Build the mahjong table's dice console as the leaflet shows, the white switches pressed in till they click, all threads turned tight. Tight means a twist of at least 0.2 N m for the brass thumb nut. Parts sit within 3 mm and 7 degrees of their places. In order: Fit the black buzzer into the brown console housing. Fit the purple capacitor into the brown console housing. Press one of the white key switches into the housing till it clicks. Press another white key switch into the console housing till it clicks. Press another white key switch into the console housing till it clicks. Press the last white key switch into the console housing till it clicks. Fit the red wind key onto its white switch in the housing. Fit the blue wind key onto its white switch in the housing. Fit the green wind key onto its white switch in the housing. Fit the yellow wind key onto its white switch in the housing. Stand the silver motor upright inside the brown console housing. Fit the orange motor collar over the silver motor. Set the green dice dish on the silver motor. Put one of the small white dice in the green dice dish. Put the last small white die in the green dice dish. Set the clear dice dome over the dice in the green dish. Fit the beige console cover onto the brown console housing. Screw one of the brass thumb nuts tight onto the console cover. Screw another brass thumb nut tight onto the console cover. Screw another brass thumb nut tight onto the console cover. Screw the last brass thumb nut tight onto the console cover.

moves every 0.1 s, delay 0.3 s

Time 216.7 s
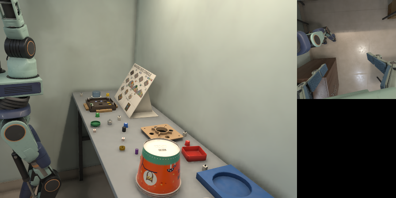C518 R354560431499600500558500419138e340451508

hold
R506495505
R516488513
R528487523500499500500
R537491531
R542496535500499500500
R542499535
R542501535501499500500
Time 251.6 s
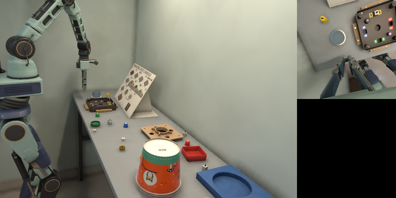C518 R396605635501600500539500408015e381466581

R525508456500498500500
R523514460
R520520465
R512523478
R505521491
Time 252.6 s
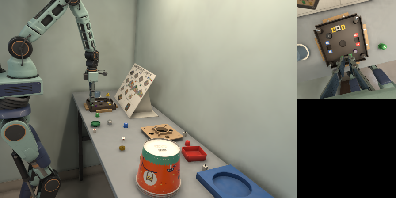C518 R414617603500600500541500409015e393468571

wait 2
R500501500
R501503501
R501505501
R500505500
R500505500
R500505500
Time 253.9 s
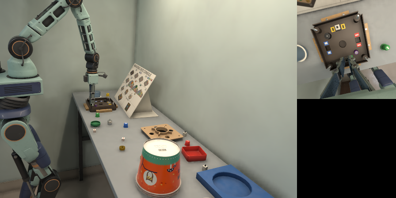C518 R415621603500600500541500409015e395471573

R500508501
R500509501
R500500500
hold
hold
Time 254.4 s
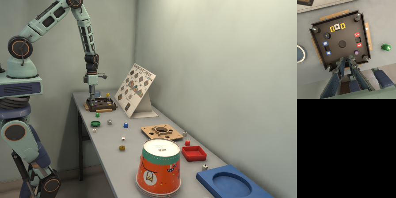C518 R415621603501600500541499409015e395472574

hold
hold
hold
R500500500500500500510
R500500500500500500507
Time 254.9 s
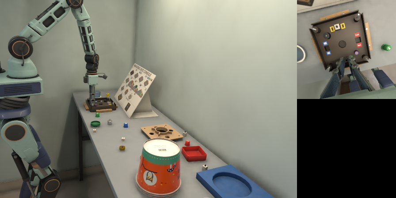C518 R415621603500600500541500409015e395471574

hold
hold
R500496500
R500487501
R500478500
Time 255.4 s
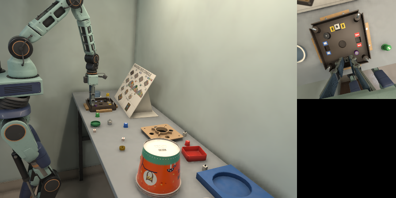C518 R415621603501600500541500409022e395471574

R500474500
R500476500
R500481500
R500488500
hold
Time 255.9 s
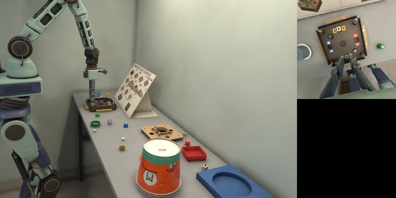C518 R415610603501600500541499409022e390465568

hold
hold
hold
hold
B500499500
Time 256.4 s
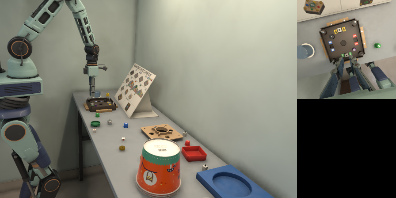C518 R415608603500600500541499409022e389463566

B500496500
B500492500
B499489500
B499486500
B499482500
B499479500
B499477500
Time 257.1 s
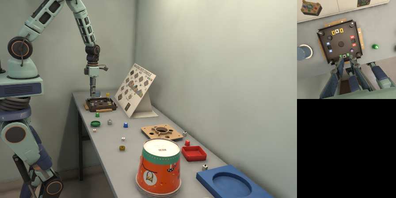C518 R417608600501600500541499409022e391463562

B499474500
B498472500
B498470500
B498468500
B499466500
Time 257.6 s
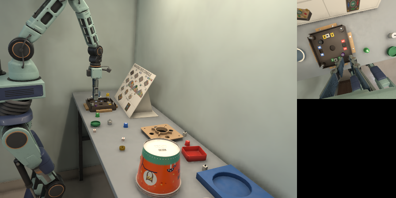C518 R425608587500600500541499409022e398463552

B498464500
B498463500
B498462500
B498462500
B498461501
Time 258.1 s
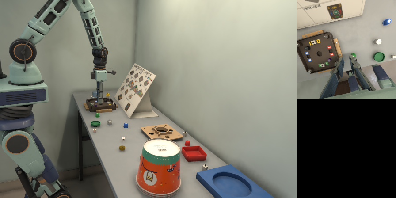C518 R434608573501600500541499409022e408463536

B498460501
B498460500
B498461500
B498462500
B498463500
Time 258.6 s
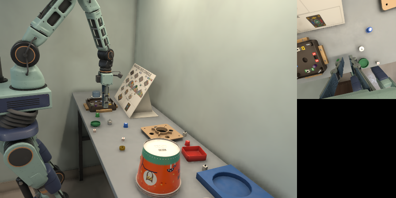C518 R446608555500600500541500409022e420463518

B498464500
B498466500
B499467500
B499469500
B499471500
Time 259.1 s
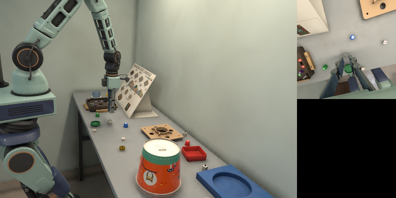C518 R458608537500600500541500409022e431463501

B498473500
B498476500
B499479500
B499482500
B499485500
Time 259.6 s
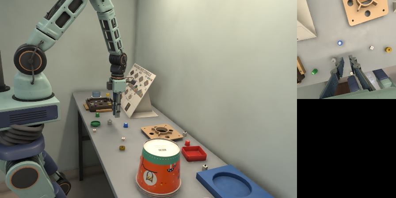C518 R465608525500600500541500409022e439463488

B499488500
B500491500
B500495500
hold
hold
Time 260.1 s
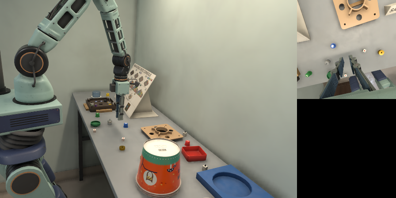C518 R469608519500600500541500409022e443463482

R509492493500505500508
R520485484500510500500
R530485475500514500500
R536490471500517500500
R540494468500517500500
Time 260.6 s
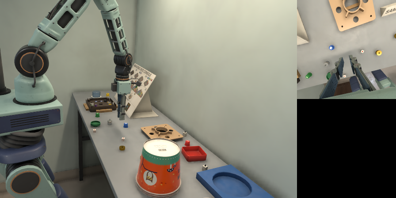C518 R473604516501600500535500406030e443461478

R542497466500517500500
R541498467500516500500
R541499466499515500500
R541500467499515500500
R541502467500515499500
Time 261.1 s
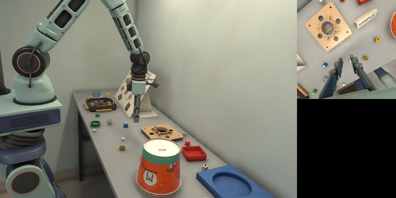C518 R495601499500600500504500400030e448463469

R542502467500515499500
R541503466500515499500e519516485
R541504467500514500500e519518485
R541504466499514500500e519520487
R540505468499514499500
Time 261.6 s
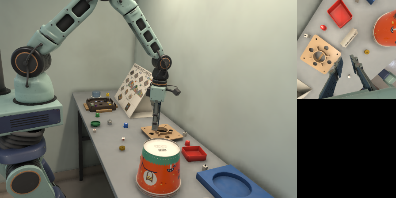C518 R517601481500600500476500403030e458470462

R540506468500515499500
R541507467500515499500
R541508466500515499500
R539510468500515499500
R539511468499515499500
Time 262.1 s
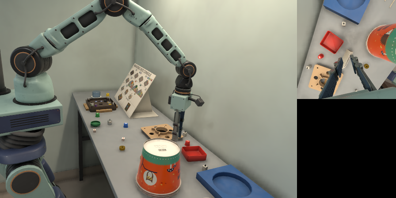C518 R540604464499600500451499413030e469484456

R537515471499515499500
R533519474500513499500
R521521483500508499500
R509520493
R503511500
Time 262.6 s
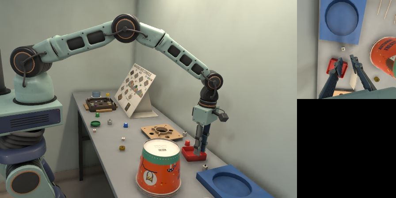C518 R561613446499600500428499431030e480506451

R501504500
hold
hold
hold
hold
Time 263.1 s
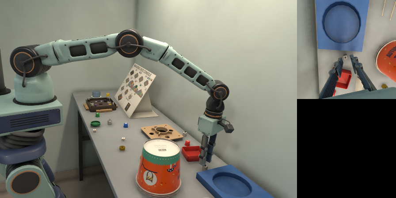C518 R562617446500600499427499431030e482512450

R503506501500502500494
R505511502500504500500
R503515501500503500500
R501513500500501500485
R499508500
R500503500
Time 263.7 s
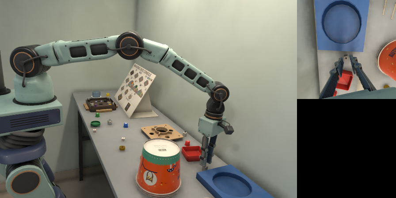C518 R563620446500600499425499434024e483516451

hold
R499500501
R496488505500498500500
R492475511500493500500
R482472522500484500500
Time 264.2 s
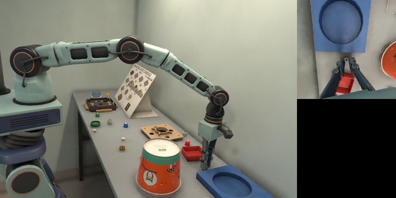C518 R563623446500600499425499434015e483517451

R472478533500475500500
R467484539500473500500e484458509
R466488540500475501500
R466491540500476501500
R467492540500477501500
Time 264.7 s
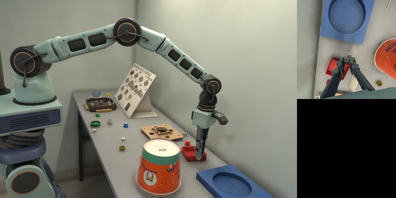C518 R552611460501600499450500413015e477496455

R466493542500477501500
R466495540500479501500
R466496541500479501500
R466495541500479501500
R466496541501479501500
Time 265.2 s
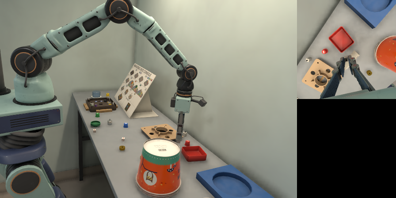C518 R535607479501600499488499401015e468482462

R465497541501479501500e489489510
R465497541500479500500e490490512
R466497541500480500500
R466498542500480501500
R466499540500480501500
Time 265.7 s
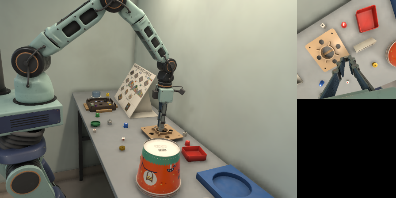C518 R516605501501600499527499404015e461475469

R466499540501480501500
R466499541501480500500
R466499541500480500500
R465500541500480500500
R466500541500480501500
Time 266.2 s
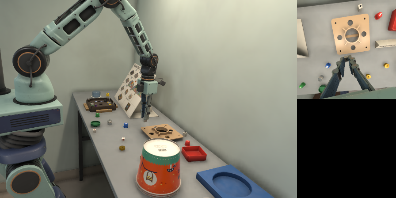C518 R497605523500600500561499421015e456472479

R466501541501480501500
R466501541501480500500e495506519
R466501540500480500500e495507521
R466502540500480500500e495509523
R466503542501479500500e495510524
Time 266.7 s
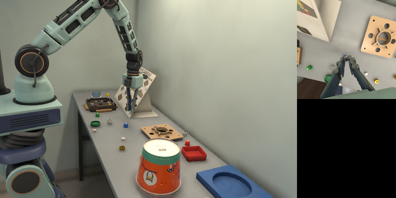C518 R478605545500600500586500449015e451473490

R466503541501479500500e494512524
R466503541501479500500e494513525
R465504540500478500500e493516526
R466504540500478500500e492517527
R466506540501478500500e492520527
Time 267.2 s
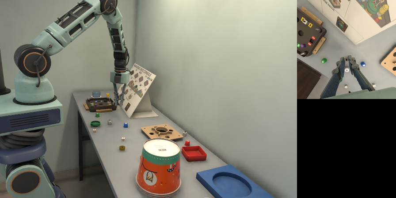C518 R458606569501600500599499490015e448479504

R467507540501477500500
R468511538501478500500
R471514535501481500500
R481517522501489500500
R491518510
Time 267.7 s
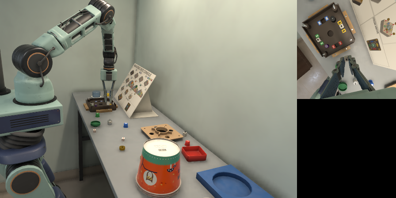C518 R439610590501600500595500532015e443490519

R499512503501500500500
R501504500500500500500
hold
hold
hold
